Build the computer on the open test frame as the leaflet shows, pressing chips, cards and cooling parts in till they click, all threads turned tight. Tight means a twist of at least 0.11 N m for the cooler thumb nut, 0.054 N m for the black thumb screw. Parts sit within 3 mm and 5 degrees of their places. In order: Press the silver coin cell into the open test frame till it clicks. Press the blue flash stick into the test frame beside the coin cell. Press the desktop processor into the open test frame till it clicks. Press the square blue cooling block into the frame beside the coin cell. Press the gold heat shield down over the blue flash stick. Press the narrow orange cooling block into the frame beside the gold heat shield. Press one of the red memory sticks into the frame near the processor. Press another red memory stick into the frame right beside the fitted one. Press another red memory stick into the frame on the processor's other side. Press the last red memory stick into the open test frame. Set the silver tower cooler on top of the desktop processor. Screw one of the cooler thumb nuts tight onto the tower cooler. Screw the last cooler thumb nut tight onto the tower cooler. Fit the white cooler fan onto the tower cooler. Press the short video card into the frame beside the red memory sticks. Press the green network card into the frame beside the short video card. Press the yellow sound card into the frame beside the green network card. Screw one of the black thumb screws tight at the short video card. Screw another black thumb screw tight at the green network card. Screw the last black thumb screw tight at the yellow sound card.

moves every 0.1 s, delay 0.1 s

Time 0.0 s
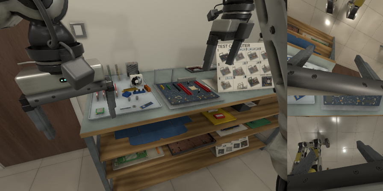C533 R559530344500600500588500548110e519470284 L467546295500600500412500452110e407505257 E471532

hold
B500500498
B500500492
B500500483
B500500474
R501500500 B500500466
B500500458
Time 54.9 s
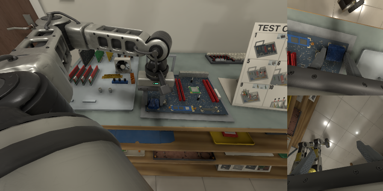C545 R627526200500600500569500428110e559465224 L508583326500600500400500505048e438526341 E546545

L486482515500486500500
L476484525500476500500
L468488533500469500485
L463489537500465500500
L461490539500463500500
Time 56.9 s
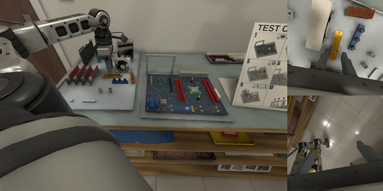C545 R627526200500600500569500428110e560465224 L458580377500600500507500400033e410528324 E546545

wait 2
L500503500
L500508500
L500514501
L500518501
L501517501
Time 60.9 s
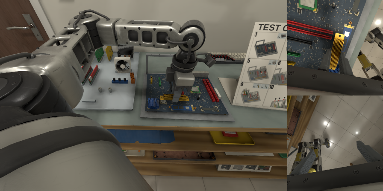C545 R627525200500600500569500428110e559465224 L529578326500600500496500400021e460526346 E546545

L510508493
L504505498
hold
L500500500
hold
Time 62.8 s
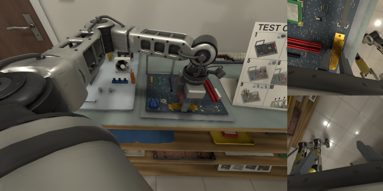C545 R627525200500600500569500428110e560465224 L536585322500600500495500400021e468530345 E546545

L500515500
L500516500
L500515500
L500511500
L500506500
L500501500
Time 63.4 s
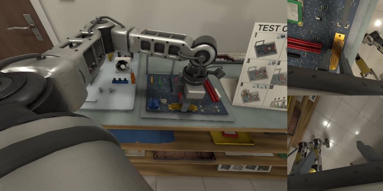C545 R627525200500600500569500428110e560465225 L536585322501600500495500400021e468530346 E546545

L500498500
L500497500
hold
hold
L500497500500500501510
L500497500500500501509
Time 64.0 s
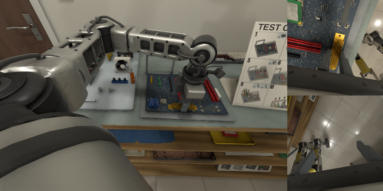C546 R627525200500600500569500428110e559465224 L536585322500600500495500400021e467530345 E546545

hold
hold
hold
hold
L499497500
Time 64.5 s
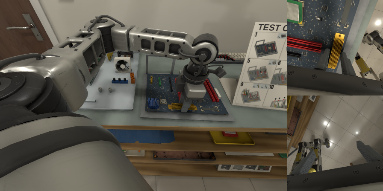C545 R627525200500600500569500428110e559465224 L536584322500600500495500400030e468529345 E546545

L498492502
L492487509
L484485516500499500500
L474486525500498500500
L467488532500497500540
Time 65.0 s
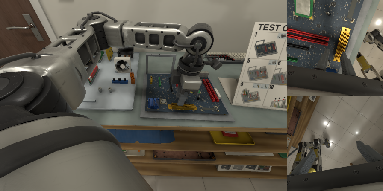C545 R627525200500600500569500428110e559465224 L531579327500600500496500400030e463527346 E546545

L464489535500497500540e458494495
L464490536500497500528
L464491536500497500500
L463491536500497500500
L463490536500497500500
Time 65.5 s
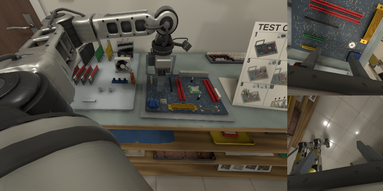C545 R627525200500600500569500428110e559465224 L512573345500600500501500400073e442526343 E546545

L464490536500497500500
L464490536500497501500
L464491535500497501500
L467495532500497500500
L471501528500497500500
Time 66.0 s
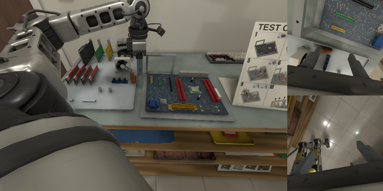C545 R627525200500600500569500428110e559465224 L492568364500600499507499400073e428526337 E546545

L480511520
L489520511501499501500
L496520504
L499514501
L500507500
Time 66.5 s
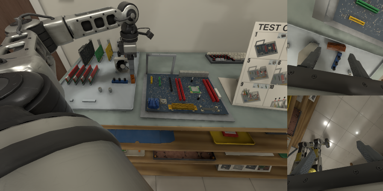C545 R627525200500600500569500428110e559465224 L485575372500600500509500400073e424527335 E546545

hold
hold
hold
L500505499500500500460
L500510498500500500460
L500516498500500500460
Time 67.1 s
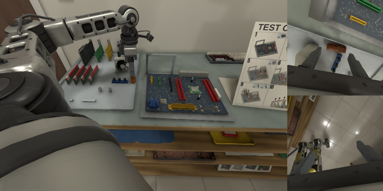C545 R627525200500600500569500428110e559465224 L485577371500600500509500400055e423528335 E546545

L500518498500500499460
L500515498
L500509499500500500500
hold
L499504499
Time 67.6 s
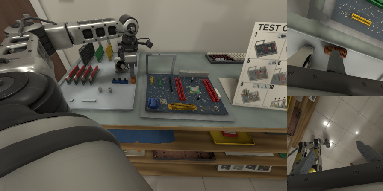C545 R627525200500600500569500428110e559465224 L485583371500600500509500400000e423529334 E546545

L497504498
L495504496
L492504494
L492504495
L494504497
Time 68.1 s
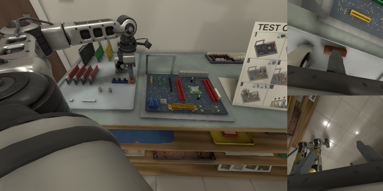C545 R627525200500600500569500428110e559465224 L484583370501600501509501400000e421529333 E546545

hold
L499501499
L499497499499499501500
L499489499499498501500
L500482500500496500540
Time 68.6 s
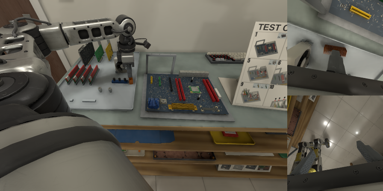C545 R627525200500600500569500428110e559465224 L482582369500600500510500401000e420529332 E546545

L501483500500496500540
L501488501500497500540
L501493501500498500540
L500498500500499500533
hold
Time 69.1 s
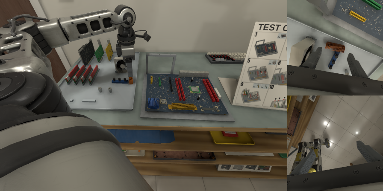C545 R627525200500600500569500428110e559465224 L482576369500600500516500401073e421528333 E546545

hold
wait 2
L500504500
L500508500
L500515500
L501519501
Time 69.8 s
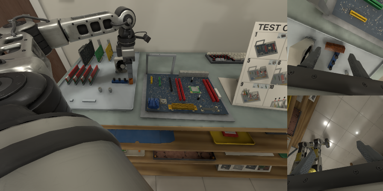C545 R627525200500600500569500428110e559465224 L482578369500600500516500401073e420528333 E546545

L500520500e500499501
L500518500
L500513500
L500509500
hold
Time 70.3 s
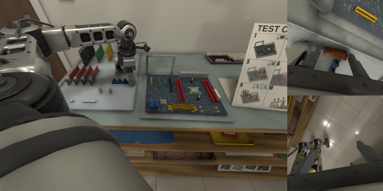C545 R627526200500600500569500428110e560465224 L483588369500600499516500401073e420529333 E546545

hold
hold
L500500500500500500460
L500500500500500500460
L500500500500500500460
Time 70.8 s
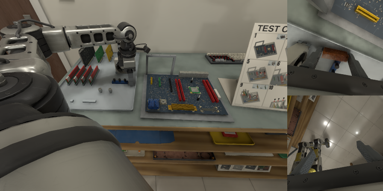C545 R627526200500600500569500428110e560465224 L483589369500600500516500401059e420529333 E546545

L500500500500500500490
L500500500500500500490
L500500500500500500490
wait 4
L500495500
L501490499
L507485496500497500500
L515483491500492500500
L526484484500487500500
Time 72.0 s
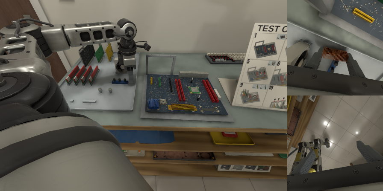C545 R627526200500600500569500428110e560465224 L484585368500600500517500401059e421529333 E546545

L534488479500484500500
Re500501500 L538491476500481500500e524496513
L539493476500480500500
L539494476500480500500
L539496475500480500500
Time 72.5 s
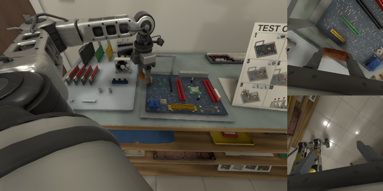C545 R627526200500600500569500428110e559465224 L501578358500600500546500411059e431527339 E546545

L540496475500480500500
L540496475500480500500
L540496476500480500500
L539496476500480499500e538496506
Re500500499 L539496476500480499500e539494503
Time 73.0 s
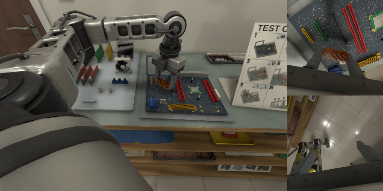C545 R627526200500600500569500428110e559465224 L522576344499600500574501433059e450527345 E546545

L539497475500480499500e541494501
L539497475500480500500
L540497476500480500500
L539501476500479500500
L539506476500480499500
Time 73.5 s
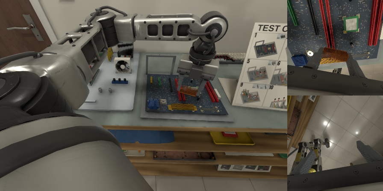C545 R627526200500600500569500428110e559465224 L543575331500600500593500464059e473525345 E546545

L535511478500482499500
L529515482500485500500
L519514488500490500500
L510511494500495499500
L504505498
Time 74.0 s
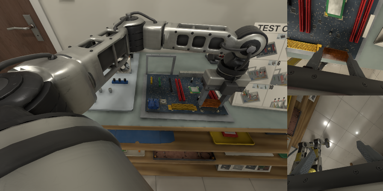C545 R627526200500600500569500428110e559465224 L559580321499600500600501493059e490527340 E546545

hold
L500500500
hold
hold
L499502500
L500503500
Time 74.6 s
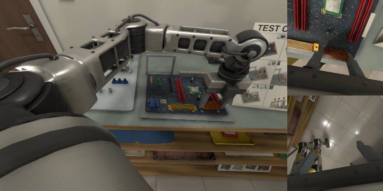C545 R627526200500600500569500428110e559465224 L561582320501600500600499494059e491528340 E546545

L500506500
L500507500
L500507500
L500504500
L500503500
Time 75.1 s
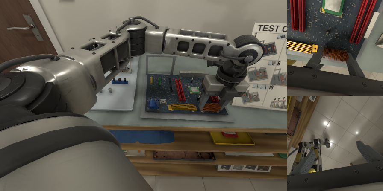C545 R627526200500600500569500428110e559465224 L560584320501600500600499494059e491529340 E546545

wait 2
L500507500
L500510500
L500514501
L499517501500500501500
L500517501
L500516501
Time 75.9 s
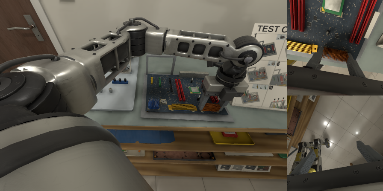C545 R627526200500600501569500428110e560465225 L561585321501600500600499494059e491530340 E546545

L500511501
L500506501
L500501501
L500498501
L500497500
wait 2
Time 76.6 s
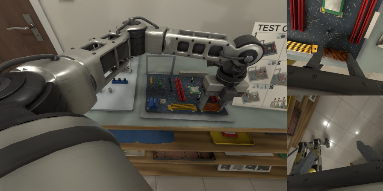C546 R627526200500600500569500428110e559465224 L560584320500600500600500494059e491529340 E546545

L500497501500500500510
L500497501500500500509
hold
hold
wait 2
L500496499
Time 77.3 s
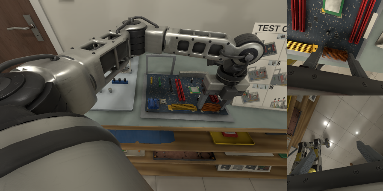C545 R627526200500600500569500428110e559465224 L560584321501600500600499494068e491529340 E546545

L499491500
L494485502
L486483506
L473486512
L461491518500500500460
